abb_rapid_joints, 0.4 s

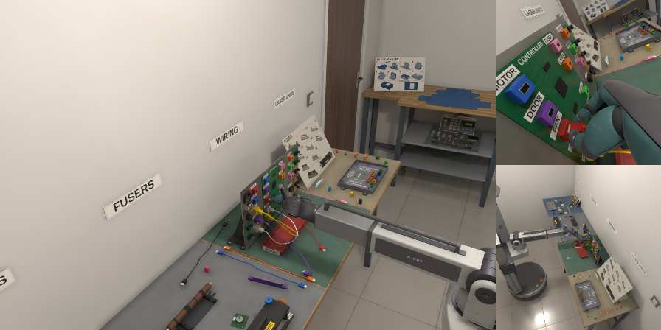R joints 15 91 179 -53 -48 143, 829 -326 1023, 87 -23 -43, -32 -94 -15, 0, tips 12 39 121, 16 63 122, 7 33 70, -8 29 64, -17 31 57. Torso joints 601. Base. Camera 373 1015 1964, 34 -81 -47, -93 -35 -6
MoveAbsJ [15.2,90.9,179.4,-52.6,-47.6,143.1], vmax, fine, tool0;
g_MoveTo 0.0;
Set_thumb [11.8,38.7,121.2];
Set_index [15.6,63.2,122.4];
Set_middle [6.9,32.6,69.7];
Set_ring [-7.6,28.8,63.8];
Set_little [-17.1,30.8,56.7];
Set_torso [601.4];
Set_base [0.0,0.0,0.0];

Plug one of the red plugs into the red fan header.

MoveAbsJ [14.8,90.1,182.1,-55.8,-47.0,147.7], vmax, fine, tool0;
Set_thumb [17.6,59.9,111.8];
Set_index [19.1,39.7,114.8];
Set_middle [6.9,32.6,70.1];
Set_ring [-7.8,29.0,63.4];
Set_little [-16.6,31.1,57.8];
